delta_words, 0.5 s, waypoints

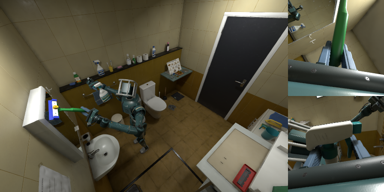R -538 674 945, 77 1 -64, -64 0 -77, 63. L -535 607 571, -84 -44 33, 54 -75 38, 23. Base. Camera 1374, -4 66 75, 100 7 0

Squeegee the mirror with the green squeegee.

R right 1 tipaway 0 close 3 L up 4 tipaway 0 close 22
